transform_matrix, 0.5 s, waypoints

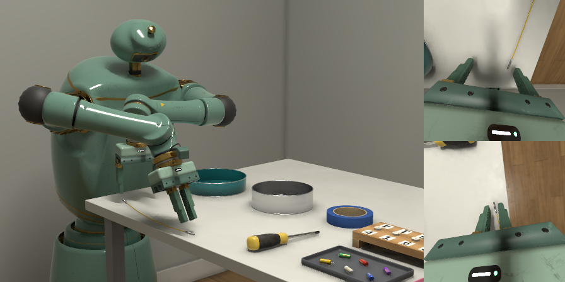R 672 -294 43, 47 -2 -89, -7 -100 -1, 18. L 376 -176 41, -7 4 -100, -40 -92 -1, 89. Camera 1760 -1430 524, -65 73 -19, 75 66 -1
right matrix: 0.883 -0.069 0.465 0.672 -0.066 -0.998 -0.022 -0.294 0.465 -0.011 -0.885 0.043; gripper: 0.018
left matrix: 0.916 -0.396 -0.068 0.376 -0.394 -0.918 0.038 -0.176 -0.077 -0.008 -0.997 0.041; gripper: 0.089

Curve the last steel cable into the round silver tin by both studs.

right matrix: 0.887 -0.038 0.460 0.672 -0.038 -0.999 -0.009 -0.293 0.460 -0.010 -0.888 0.010
left matrix: 0.918 -0.393 -0.062 0.375 -0.392 -0.920 0.027 -0.177 -0.068 -0.001 -0.998 0.011
